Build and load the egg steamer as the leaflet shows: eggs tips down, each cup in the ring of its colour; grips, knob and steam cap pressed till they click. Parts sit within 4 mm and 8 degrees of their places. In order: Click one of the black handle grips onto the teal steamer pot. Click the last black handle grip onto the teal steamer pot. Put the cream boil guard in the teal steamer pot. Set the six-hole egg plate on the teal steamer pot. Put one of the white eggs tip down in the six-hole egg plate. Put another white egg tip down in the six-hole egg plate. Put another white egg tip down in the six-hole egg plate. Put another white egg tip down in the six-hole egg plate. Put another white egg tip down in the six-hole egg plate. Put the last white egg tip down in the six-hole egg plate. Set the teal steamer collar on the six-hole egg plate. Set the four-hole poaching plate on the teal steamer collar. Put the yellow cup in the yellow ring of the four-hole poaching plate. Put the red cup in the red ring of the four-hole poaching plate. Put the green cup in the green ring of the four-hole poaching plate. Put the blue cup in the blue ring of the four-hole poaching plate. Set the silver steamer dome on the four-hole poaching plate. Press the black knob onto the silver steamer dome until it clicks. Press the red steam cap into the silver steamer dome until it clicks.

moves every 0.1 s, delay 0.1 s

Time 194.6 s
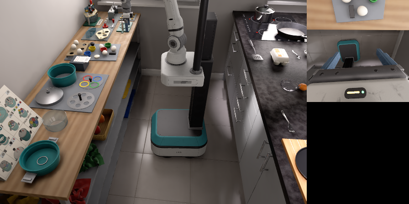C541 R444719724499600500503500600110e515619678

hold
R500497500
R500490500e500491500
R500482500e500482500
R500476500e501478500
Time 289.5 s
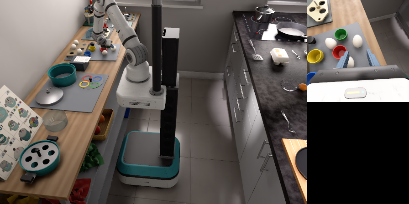C541 R405757721522572566595500469052e421633648

R502506513
hold
hold
hold
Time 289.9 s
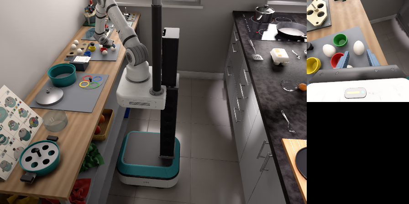C541 R407760727522571567595500469052e422637652

R502508504
R504515508501499499500
R506520513
R507521516500499500500
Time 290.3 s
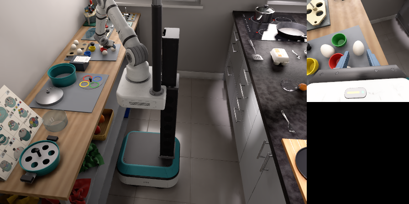C541 R408763729522571567595500469052e421640654

R506518514
R504512511
R502506506
hold
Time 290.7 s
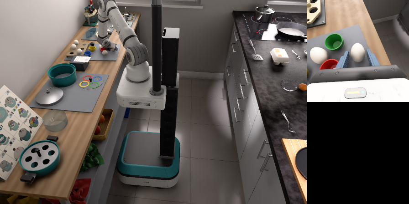C541 R410771735522571568595500470052e421647660

hold
hold
R500500500500500500487
hold
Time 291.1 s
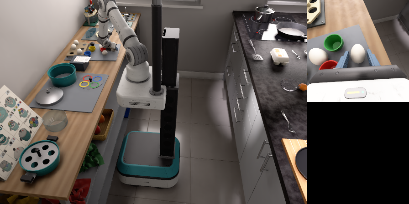C541 R410771736521570568595500470052e421647661

hold
hold
hold
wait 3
R500489499
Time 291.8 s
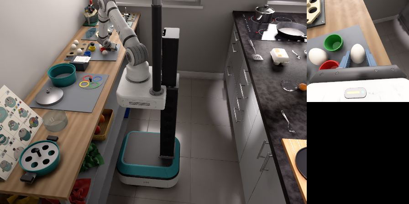C541 R410771736521570568595500470042e421647661

R499477496
R495468481497501501500
R491467462495503502500
R488471447493505502500
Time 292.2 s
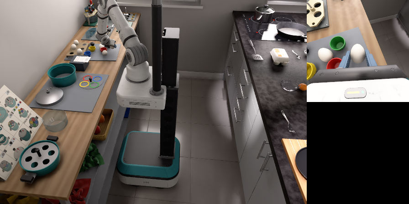C541 R409761730521573565595500469042e423640656

R486478439492506503500
R485483436491506503500
R485485434490506503500
R485486433490506504500
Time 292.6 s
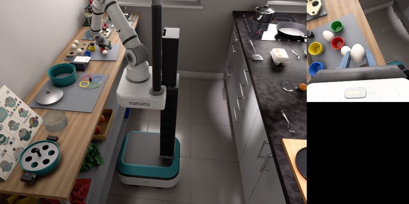C541 R402751700523582553592500460042e423624635

R485488433490507505500
R485489433489507505500
R484489432488507505500
R484490432488508506500
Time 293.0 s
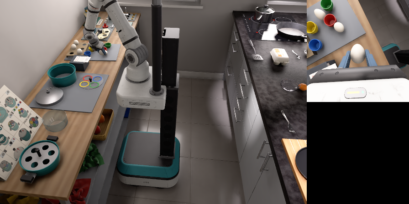C541 R395746671521591537587500451042e425615620

R483490432489508507500
R483491432489508507500
R483491431488508508500
R483491432488508508500
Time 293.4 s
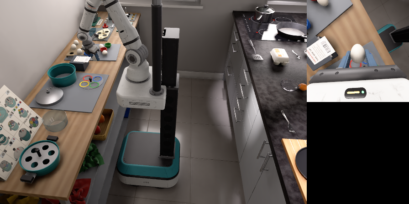C541 R389743645515596522582501443042e428611610

R483491432488508508500
R481492432488508509500
R481492432488508510500
R482492432489508510500
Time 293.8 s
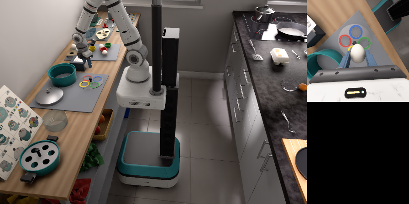C541 R380738612502600503574500432042e435606598

R482492432489509510500
R481492431489509511500
R480492432489509511500
R480492432490508512500
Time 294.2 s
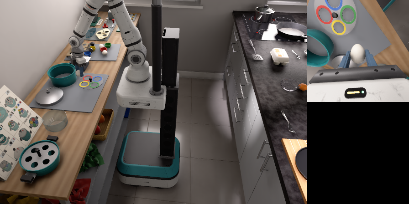C541 R372735582486598488564500423042e438605590

R480492433490508512500
R481493433491508512500
R481493433491508512500
R480493432491508512500
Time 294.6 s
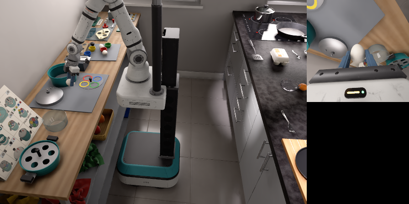C541 R365732557469593480556501417042e439605584

R480493432492508512500
R480494433493508513500
R480493432493508513500
R480493431493508513500
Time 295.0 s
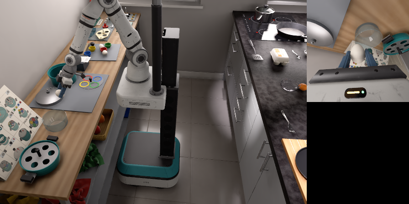C541 R356731528450583476545501411042e436607572

R480494431494507513500
R480496432495507512500
R481498433495507512500
R481501433495507512500
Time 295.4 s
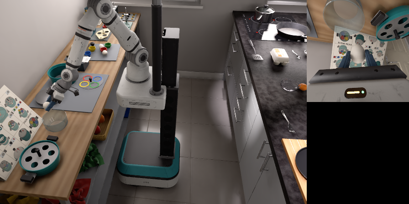C541 R348729499434571476534501406042e431614556

R481503433496506512500
R482507434497506511500
R483510435497506511500
R483515436497505510500
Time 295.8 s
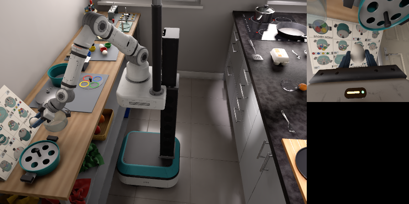C541 R341731471421558480525501403042e426627536

R484522440497504509500
R487530451498504508500
R491535463498503507500
R495531478499502505500
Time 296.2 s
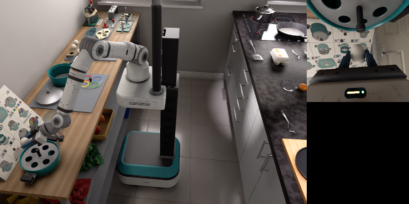C541 R334742448413548485518500402042e423648517

R497524490
R499513497
hold
hold
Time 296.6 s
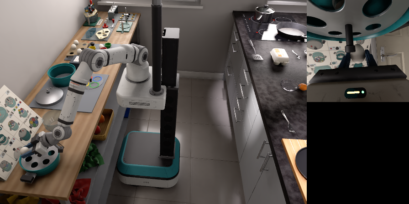C541 R333750444412545486516500401042e421661511

hold
R498509500
R496518501
R497524501
R498524500
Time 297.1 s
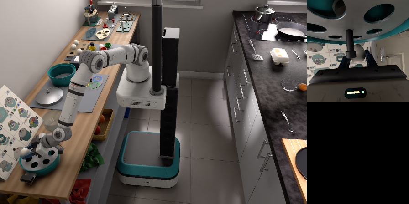C541 R332755444412545486516500401042e419666510

R500521500
R500514500
R500508500
hold
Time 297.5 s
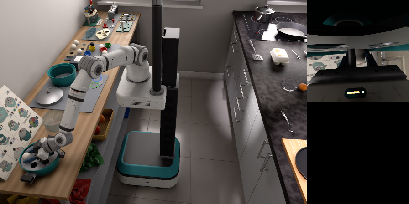C541 R332761444411544485516500401042e418670509

hold
hold
R500504500
R500501500
hold
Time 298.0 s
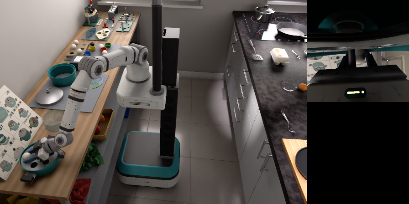C541 R332761444411544485516500401042e419670509

R500500500
hold
hold
R500500500500500500509
hold
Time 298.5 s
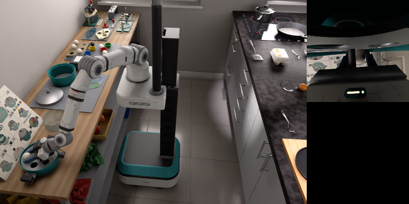C541 R332761444412544486516500401042e419669509

hold
hold
R504495500
R510487502
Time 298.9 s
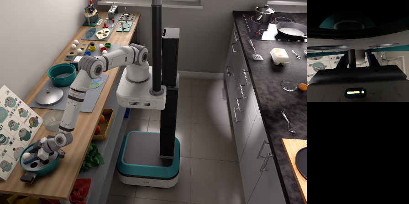C541 R332761444412544486516500401051e419669509

R517475507502499500500
R523465515506496499500
R522461529510495499500
R515465545513495499500
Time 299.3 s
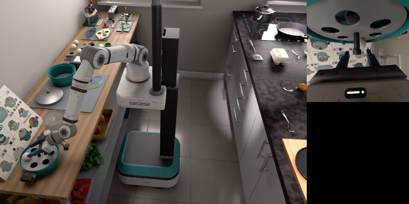C541 R340749449412546485520506402051e423657512

R508472556516495498500
R504479562517495497500
R503485565518495497500
R503489567519495497500
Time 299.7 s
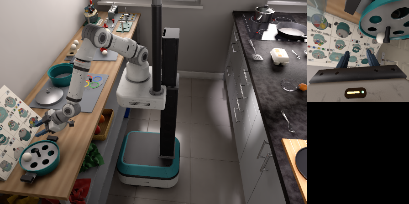C541 R344738473415551489529527408051e426637525

R502492567519495497500
R502494567519495496500
R502496567519495496500
R503497567519495496500
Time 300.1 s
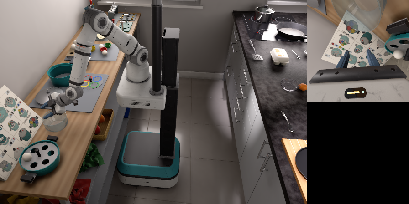C541 R345734506418558498539552424051e426622543

R504499567518495495500
R504500567518495494500
R504500567518495494500
R505501567517495493500
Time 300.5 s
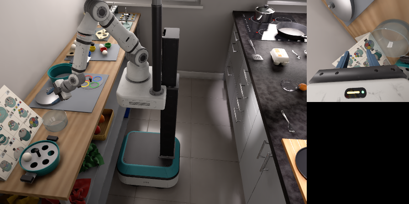C541 R346734535423563508549567444051e427615557

R505502567517495493500
R506502567516496493500
R506503566515497492500
R507503566515497491500
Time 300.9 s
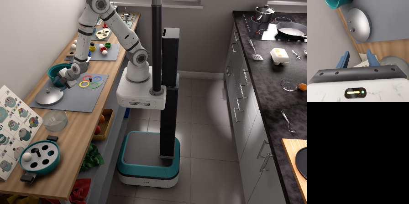C541 R348735561428567517559572463051e427612567

R507504566515497491500
R508504566514497491500
R508505566513497491500
R509505566512498491500
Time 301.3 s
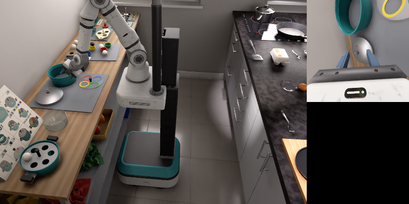C541 R351737590436572528570569482051e426610579

R509505565511498491500
R509506565511498490500
R510507565510498490500
R510507565510498490500
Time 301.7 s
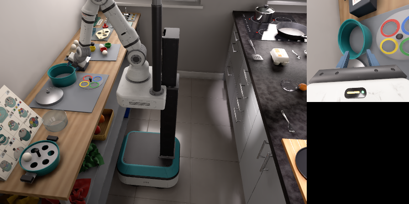C541 R355739618446575538580560495051e425610592

R510506565509498491500
R510506565509498491500
R511507565508497490500
R511508565508497490500
